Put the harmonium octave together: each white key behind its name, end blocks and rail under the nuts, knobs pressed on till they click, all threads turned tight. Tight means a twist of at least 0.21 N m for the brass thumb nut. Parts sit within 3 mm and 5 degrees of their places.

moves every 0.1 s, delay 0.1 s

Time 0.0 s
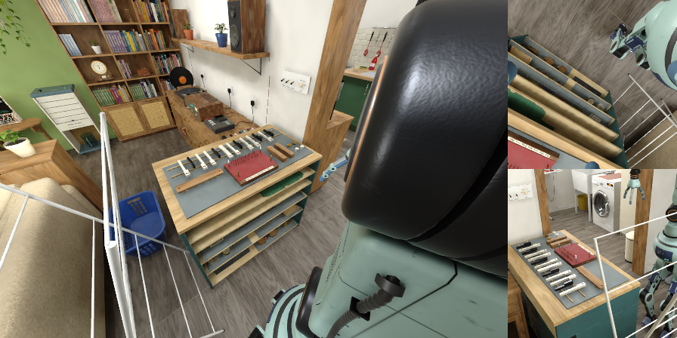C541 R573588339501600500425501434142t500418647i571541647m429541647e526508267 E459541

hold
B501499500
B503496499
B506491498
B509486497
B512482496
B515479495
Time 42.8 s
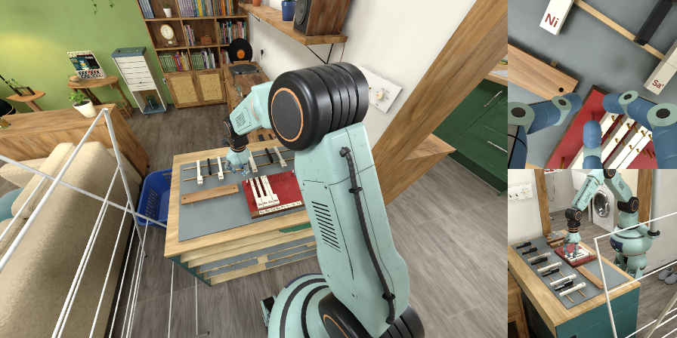C548 R480640378495599511596502527024t500480647i517510646m483510646e521528307 E486549

R448500519
R447500518502500500500
R447501518
R447501519501500500500
R448502519501500500500
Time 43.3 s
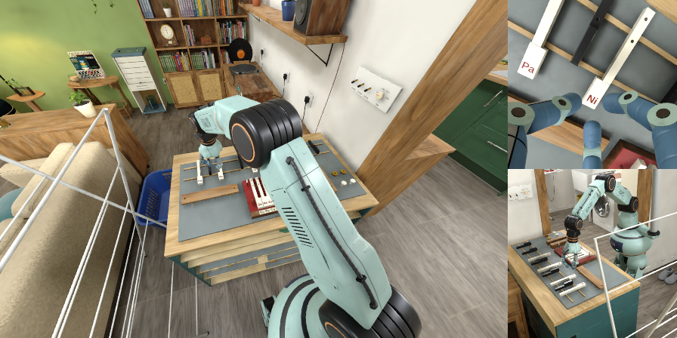C548 R451641387496599513597500526024t500480647i517510646m483510646e505545314 E486549

R453510517501500500500
R459519515
R472526510
R487530505
R496520503
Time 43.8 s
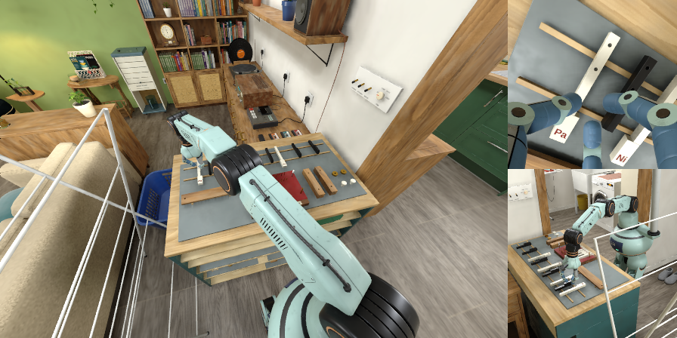C548 R431650394497599513597499526024t500480647i517510646m483510646e491577321 E486549

R499507501
R500501501501500500500
hold
R500501500t500498500i502501500m498501500
R500507499
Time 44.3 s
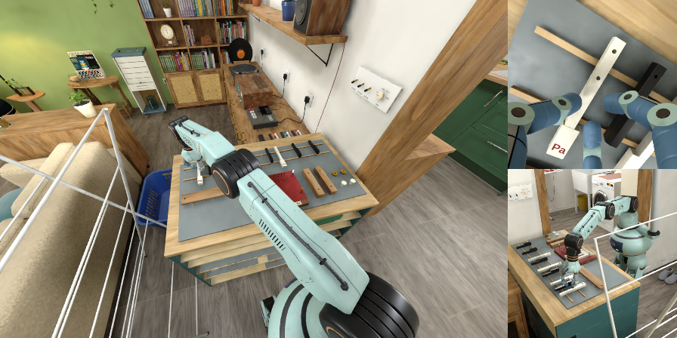C548 R430654394497599515597499526024t500480647i517510646m483510646e490581321 E486549

R500516499
R499518499
R499513500
R500507500
hold
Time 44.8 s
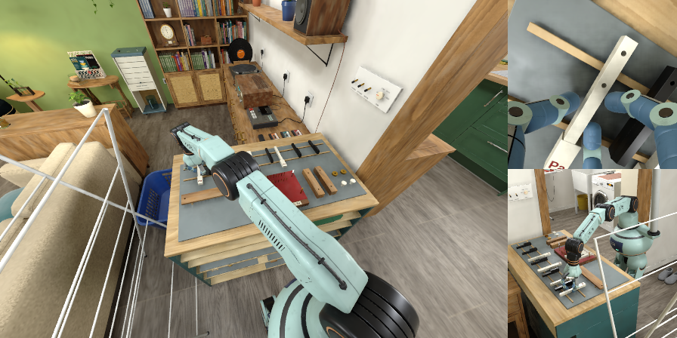C548 R429661394497599515597499526028t500478647i519511647m481511646e489583321 E486549

hold
hold
Rt500504500i497498500m502499500
Rt500505500i496497500m504498500
Rt500505500
Rt500505500i496497500m504498500
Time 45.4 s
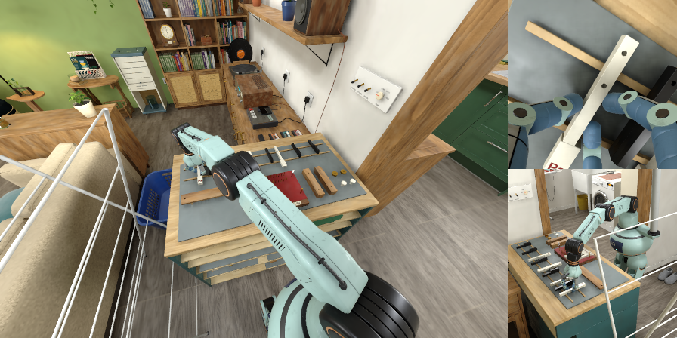C548 R430661394497599515597499526022t500482647i516510647m483510646e489583322 E486549

Rt500500499i495497500m504498500
Rt500502499i498498499m501499499
Rt500506497i495497496m504496497
Ri497497497
hold
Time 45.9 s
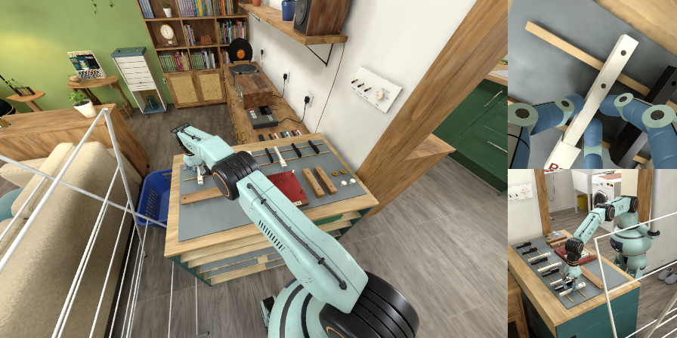C548 R430661394497599515597499526016t500483647i512508646m487509646e489583322 E486549

Rt500505498
hold
R500499500i499496499
R500489500
R500475500
R506462498
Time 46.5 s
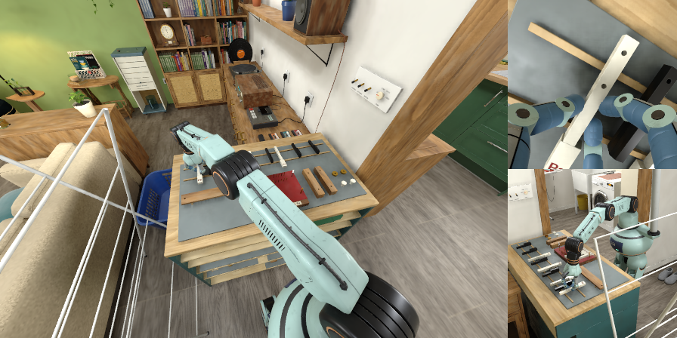C548 R430658394497599515597499526016t500483647i513508646m487509645e489582321 E486549

R515457495m501496499
R530467492
R544483488
R551493485499500501500
R551498484
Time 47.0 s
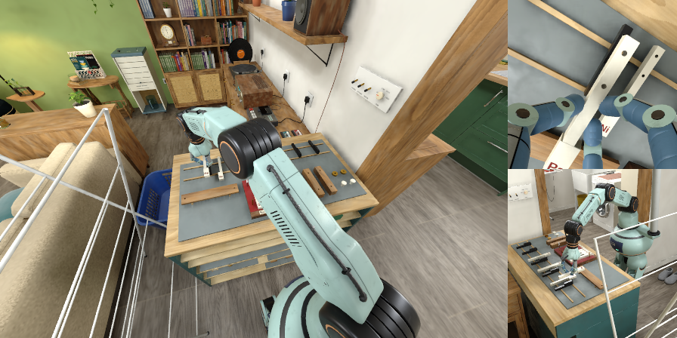C548 R444642390496599515597500526016t500483647i513508646m487508645e498556317 E486549

R552501484499500501500
R551501484
R552500484498500500500
R552500484498500501500i500496499m501496499
R551500485
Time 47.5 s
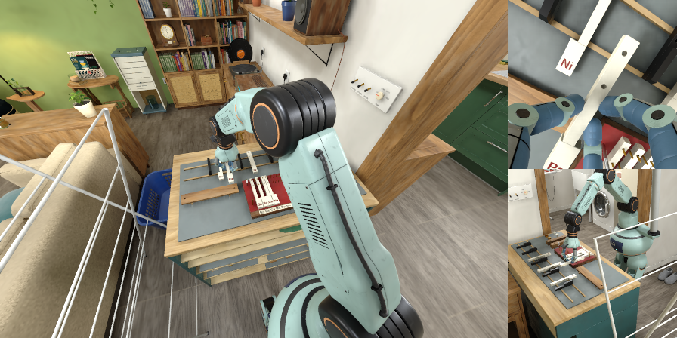C548 R473642382494599514597502526016t500483647i513508646m487508645e515535311 E486549

R551500485499500500500
R551500485499500501500
R550500485
R550500485499500500500
R549500486
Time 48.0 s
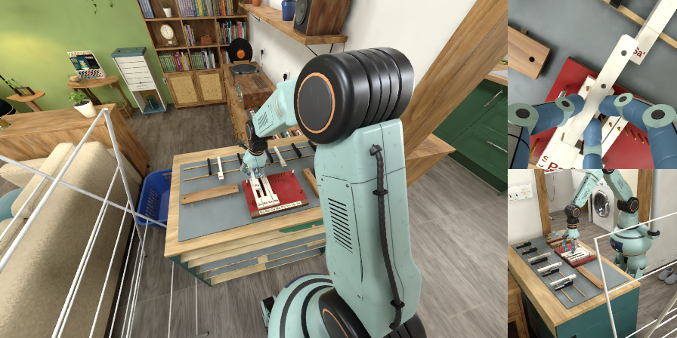C548 R501642374491599513596505526016t500483647i513508646m487508645e529524305 E486549

R550501486499500500500
R549504486
R536513489
R518522495
R505519499
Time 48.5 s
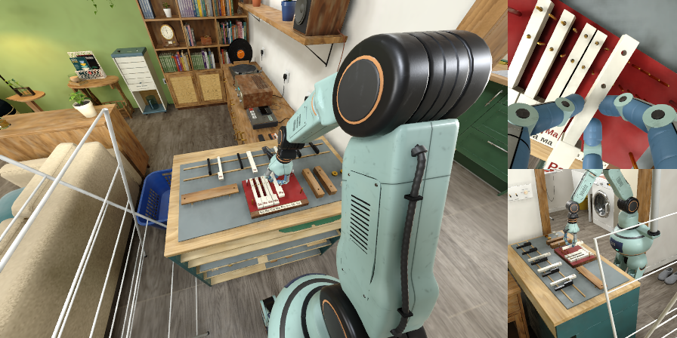C548 R524646367491599512596506526016t500483647i513508646m487508645e540519301 E486549

R501508500t500507497
hold
hold
R500501500
R500502500499501500500
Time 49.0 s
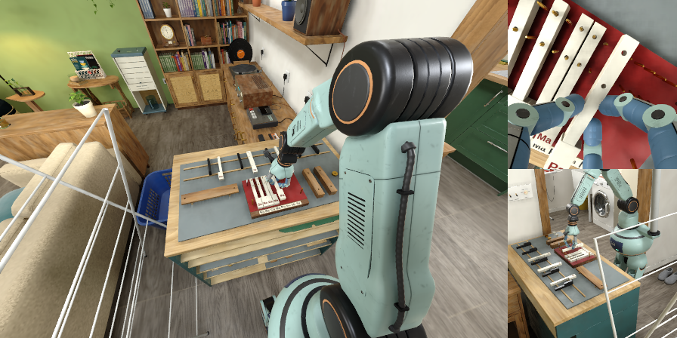C548 R525649367491599512596505526016t500483647i513508646m487508645e540521304 E486549

R500505500500501501500
R501508499502500501500
R501508499502500500500
R500506500502500500500
R500506500
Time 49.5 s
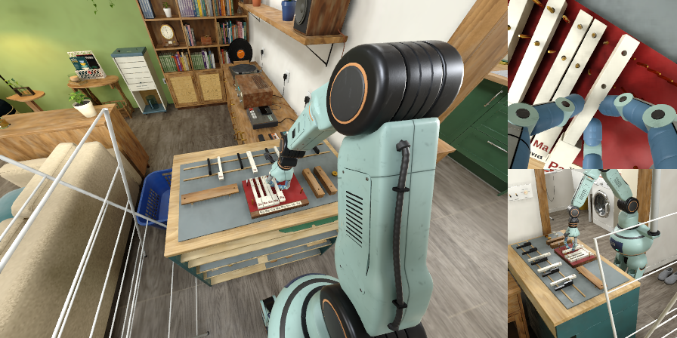C548 R525653367491599513597506525016t500483647i513508646m487508645e540522305 E486549

R500506500
R500504500
R500501500501500500500
hold
hold
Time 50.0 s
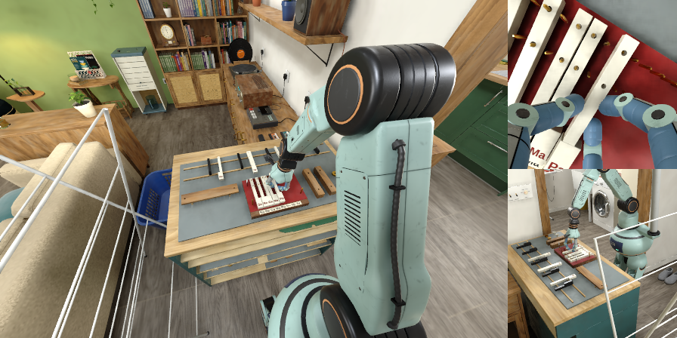C548 R525655367491598515597505526016t500483647i513508646m487508645e540523306 E486549

Rt500505498i500498500m501497499
Rt500502500i500499500m500499500
Rt500499500i501500500m499501500
Rt500498500i502501500m498501500
hold
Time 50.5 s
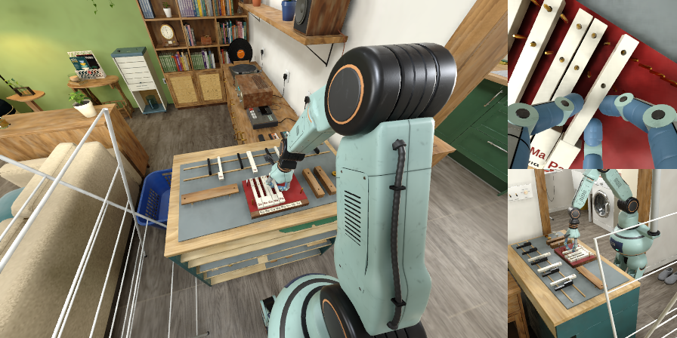C548 R525655367491598515597505526017t500482647i513508646m487509646e540523306 E486549

hold
R500498500
R500485500i501500500m499500500
R500471503t500499500i502501501m498500501
R503468516499500500500
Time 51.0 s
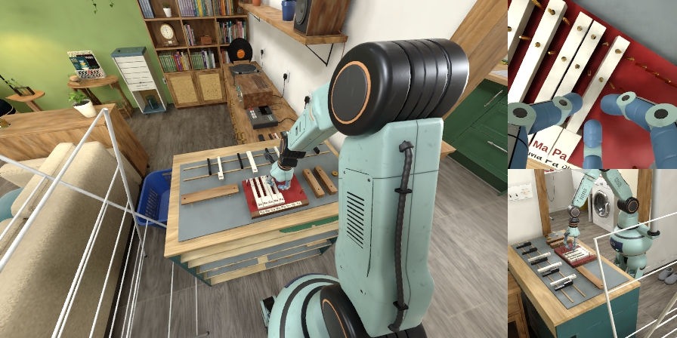C548 R525650367491598515596505526021t500481647i515509646m485509646e540521304 E486549

R506473532498500499500m499501501
R509485546497500498500i501500500m499501500
R510495553496500497500i501500500
R511500555495500497500
R511500555496499497500
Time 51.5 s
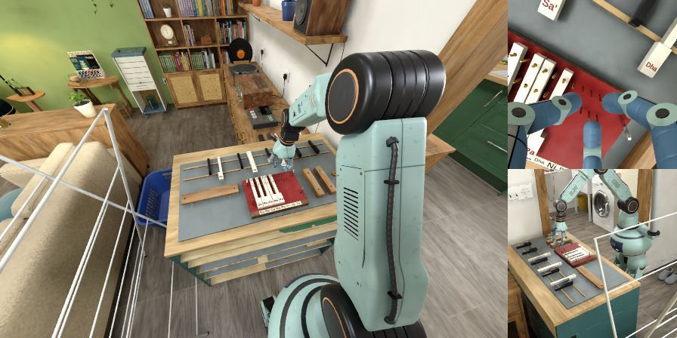C548 R530640388494599509597503525024t500480647i517510647m483510646e542525310 E486549

R511500555497499497500
R510502555497500497500
R509511552497500497500
R508522545498500497500
R505529528
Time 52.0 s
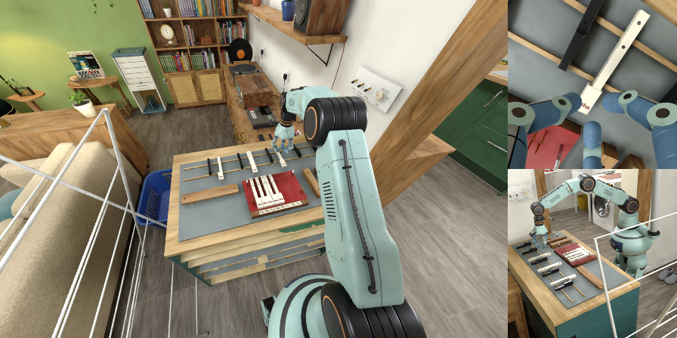C548 R535644416500600501597500526024t500480647i517510647m483510646e543550332 E486549

R502529512
R501517503
hold
hold
hold
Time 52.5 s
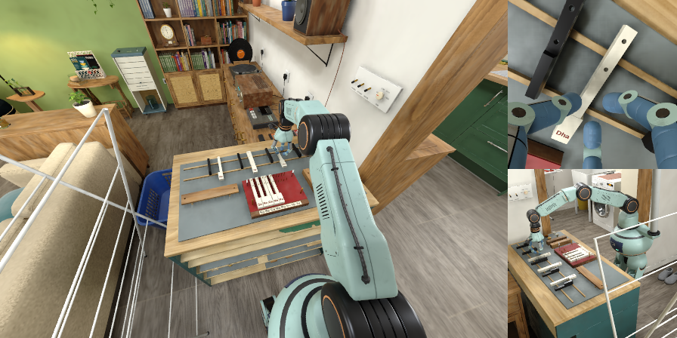C548 R536654422501600501597499526024t500480647i517510647m483510646e543564338 E486549

R500510501t500498500i502501500m498501500
R500519501
R500519500
R500512500
R500507500
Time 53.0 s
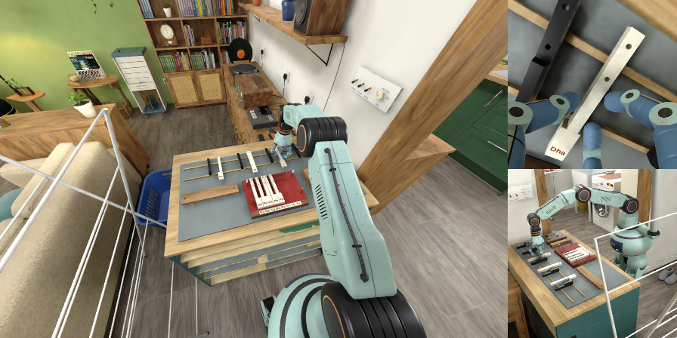C548 R536659422501600501597499526028t500478647i519511647m481511646e543567339 E486549

hold
hold
hold
Rt500506500i495497500m504498500
hold
Rt500506500
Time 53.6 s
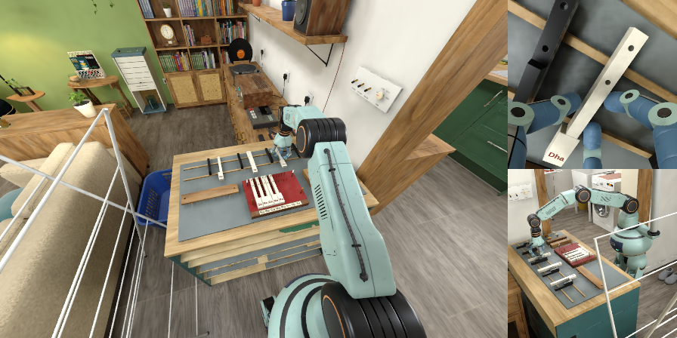C548 R536661422501600501597499526024t500481647i517510647m482510646e543568340 E486549

Rt500501499i495497499m504498500
Ri500500499m504497500
Rm504497500
Ri501500500m504497500
Rt500501500m505496500
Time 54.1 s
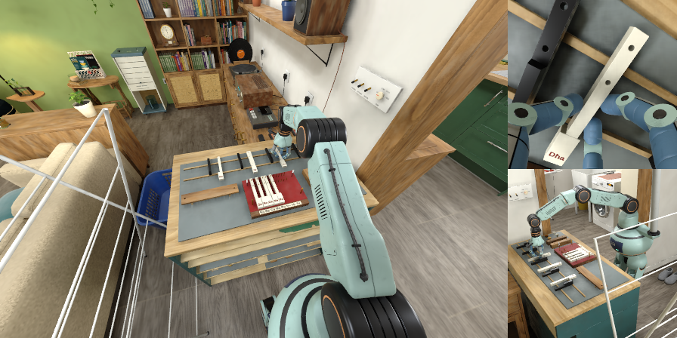C548 R536661422501600501597499526019t500482647i515509646m487508647e543568340 E486549

Rm501498499
Rt500504498i496497498m504497497
Rt500506497i495497497m505496496
Rm505496497
Rt500506498i497497499
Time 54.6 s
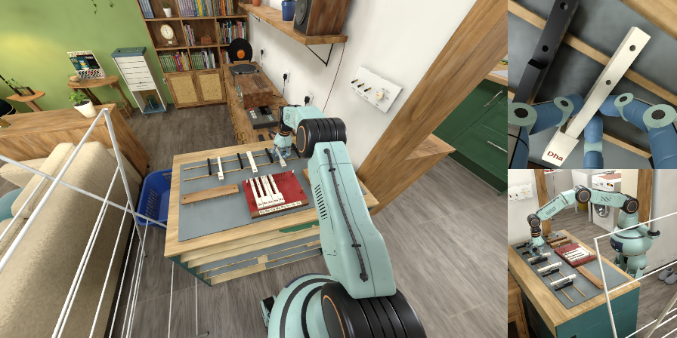C548 R536661422501600501597499526015t500482646i513508646m490507646e543568340 E486549

Rt500505498i499497499m503496498
Rm502495498
hold
hold
R500485500
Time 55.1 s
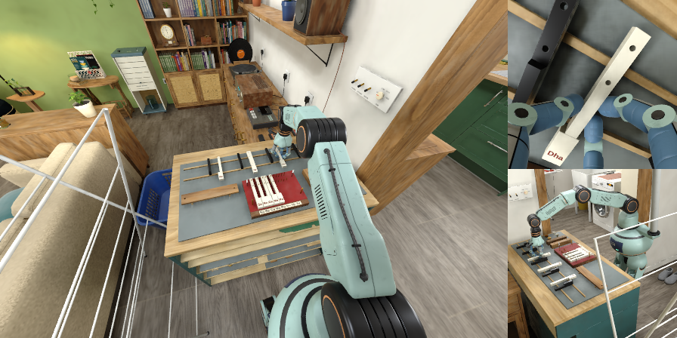C548 R536661422501600501597499526014t500482646i512508645m490507646e543568340 E486549

R500469498
R499458490
R498458479499500501500
R497471464
R497486452499500501500i500497500
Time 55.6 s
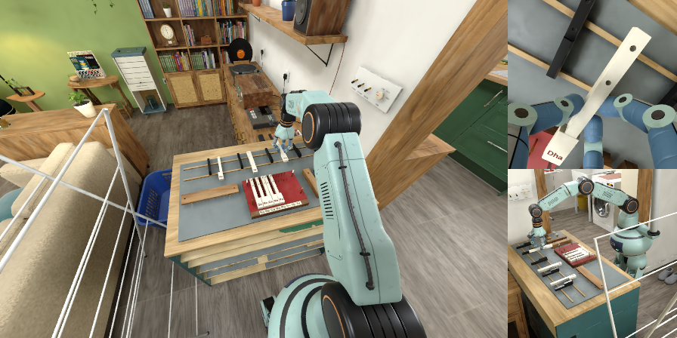C548 R536644416500600501597500526014t500482646i512508645m490507646e543555334 E486549

R496495446499500502500
R495499445498499502500t500506498m501495499
R495500445
R496501446498500501500
R496502446
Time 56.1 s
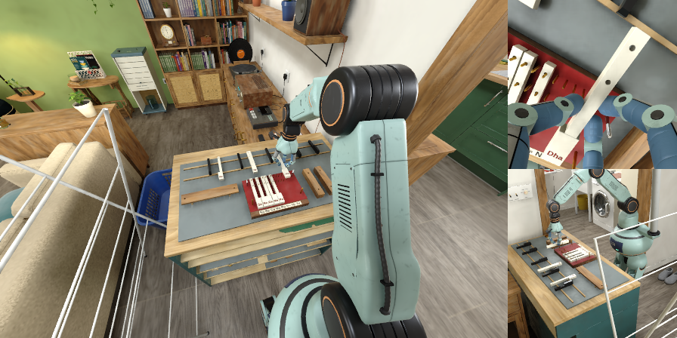C548 R534642386497600500596503527014t500482647i512508646m490507646e543531316 E486549

R496505449499500501500
R497515465499500501500
R499523483
R500517495
hold
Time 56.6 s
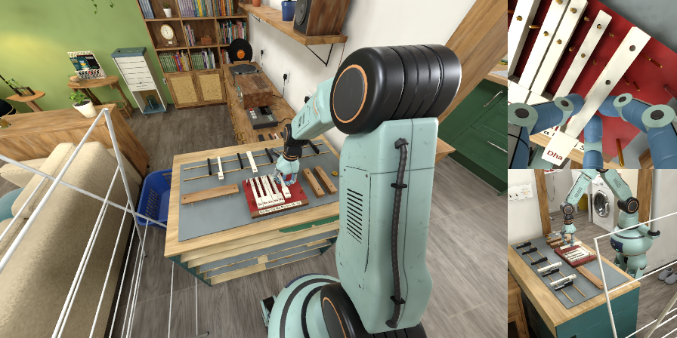C548 R532648368496600499596504527014t500482647i512508646m490507646e542523308 E486549

R500500500
hold
hold
R500501501
R500503500500499500500
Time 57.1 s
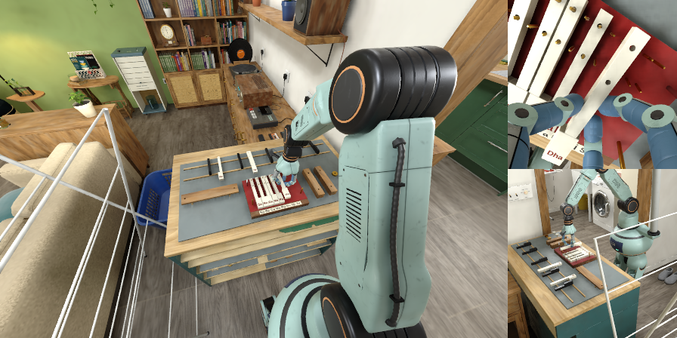C548 R532649367496600499596504527014t500482647i512508646m490507646e542524308 E486549

R500506500501499501500
R501508500502499501500
R501508499
R500507499501500500500
R500507500502500500500
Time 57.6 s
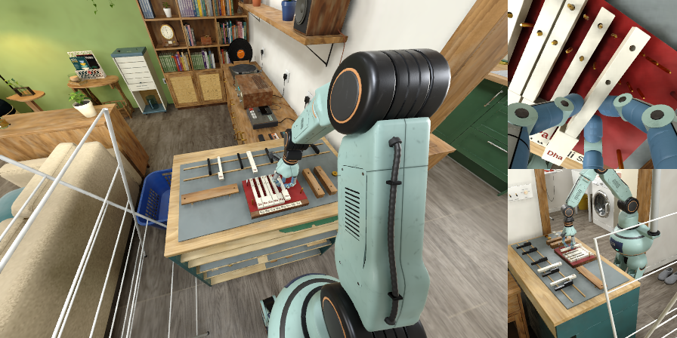C548 R532653367495600501596505528014t500482647i512508646m490507646e542525309 E486549

R500506500
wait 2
R500500500
hold
Rt500505498i500498500m501496499
Rt500502500i500499500m500499500
Rt500499500i501501500m499501500
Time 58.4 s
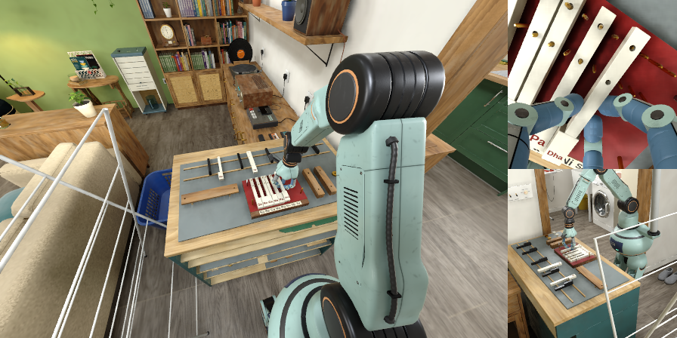C548 R532655367495600502596504528014t500482647i512508646m490507646e542526310 E486549

Rt500497500i503502500m497502500
hold
hold
Rt500501500i502500500m496502500
Rm496501500
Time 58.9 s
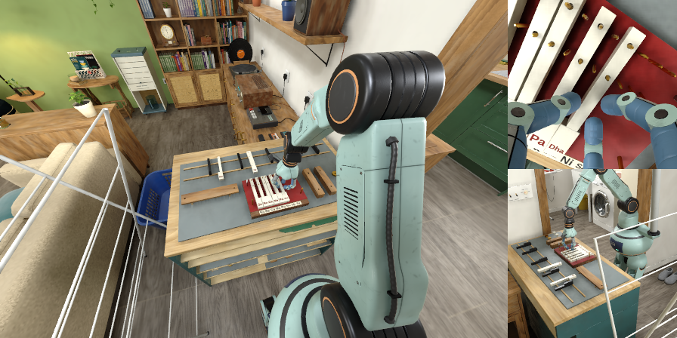C548 R532655367495600502596504528021t500479647i515510646m487509646e542526310 E486549

R500498500
R500487500i501501500m498500500
R498474501i501501501
R489468505
R477470510
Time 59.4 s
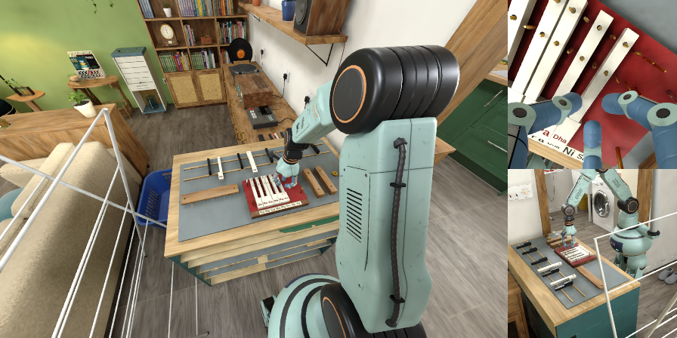C548 R532649367495600502596504528023t500480647i517510646m483510646e542523307 E486549

R465481516
R457494519
R454500520500500499500
R453501521500501499500
R453501521500501499500
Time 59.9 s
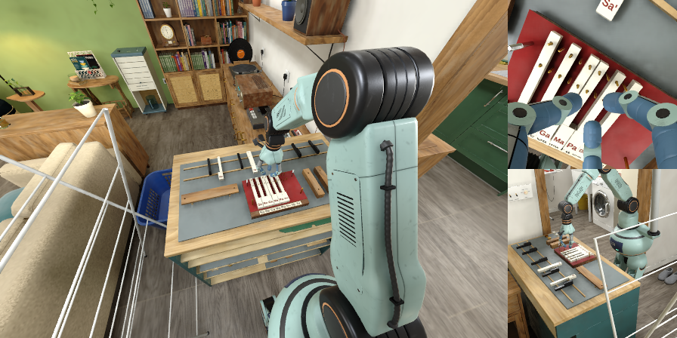C548 R516641375495600502596504528024t500480647i517510647m483510646e535525308 E486549

R453501521
R453500521500500499500
R454500521
R454500521500501499500
R453500521500501499500
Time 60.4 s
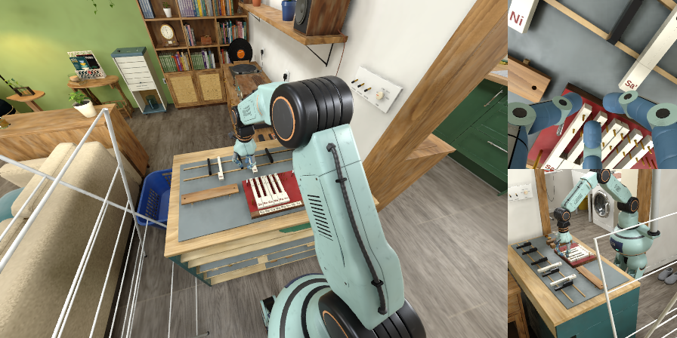C548 R487641387499600501596501527024t500480647i517510647m483510646e521537316 E486549

R453501521
R454503521500500500500
R458513519
R466524516501500500500
R479530510
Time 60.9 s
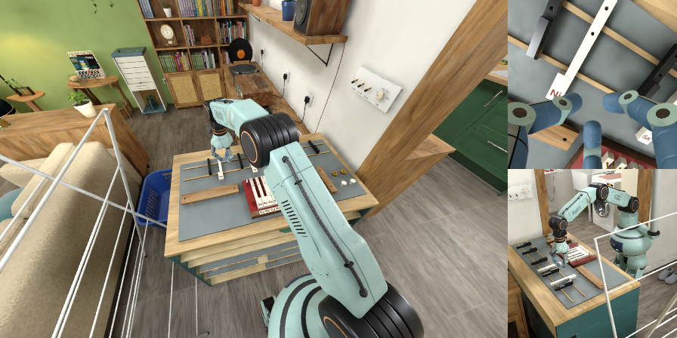C548 R462643398500600500597500526024t500480647i517510647m483510646e507560325 E486549

R492527504
R498516501
R499505500500500500500
hold
hold
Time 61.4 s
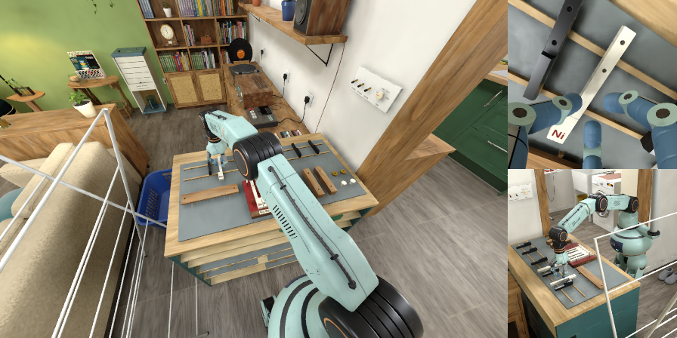C548 R457654400501600501597499526024t500480647i517510647m483510646e502572328 E486549

R500509500t500498500i502501500m498501500
R500518500
R500518500
R500513500
R500507500
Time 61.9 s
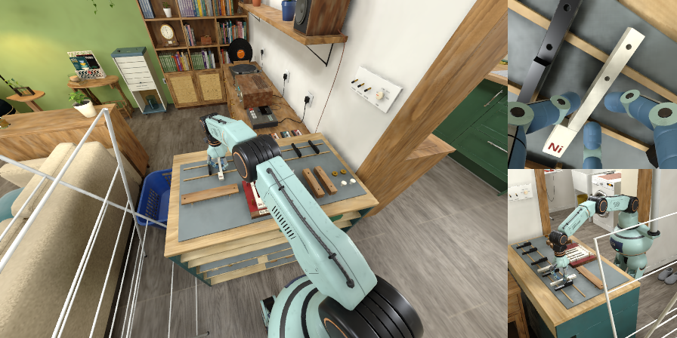C548 R456659400501600501597499526027t500479647i519511647m482511646e502575329 E486549

hold
hold
R500500500
Rt500506500i495497500m504498500
hold
Rt500506500i495497500m504497500
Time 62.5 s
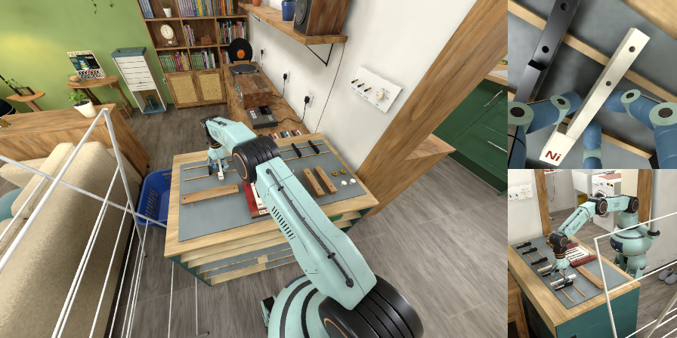C548 R456661400501600501597499526026t500480647i518511647m482511647e502576329 E486549

Rt500501499i495497499m504497500
Ri499499499m505497500
hold
Ri499499499m501499499
Rt500505498i495496498m504497497
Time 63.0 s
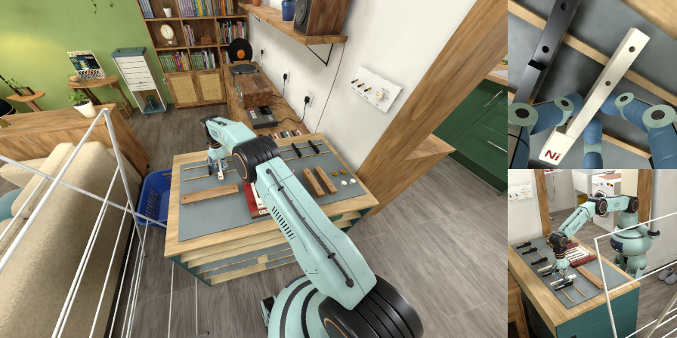C548 R456661400501600501597499526018t500482647i514509647m487508647e502576329 E486549

Rt500507498i493495497m504496497
Ri495496498
Rt500506498m504496498
hold
Ri497496498
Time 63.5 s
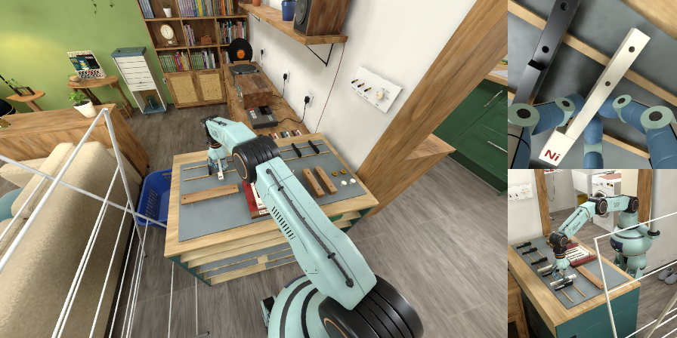C548 R456661400501600501597499526014t500483647i511508646m489508646e502576329 E486549

R500497500
R500485500
R501472499
R508461497
R518458493
R532470488500500501500
